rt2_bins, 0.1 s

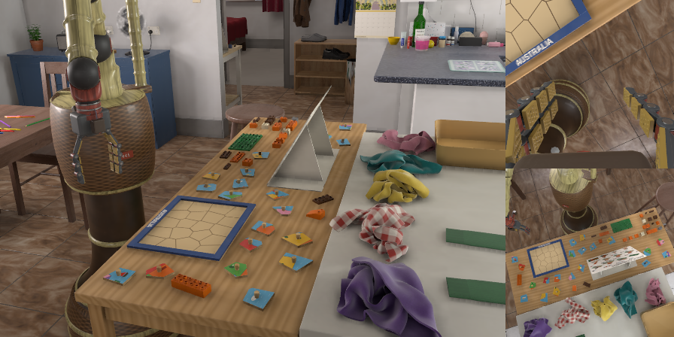R 571 -221 193, -1 0 -100, 14 -99 0, 94. Base. Camera 1874 -626 725, -75 54 -38, 59 81 -3

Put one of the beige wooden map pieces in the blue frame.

0 150 122 115 128 129 136 151 128 128 128
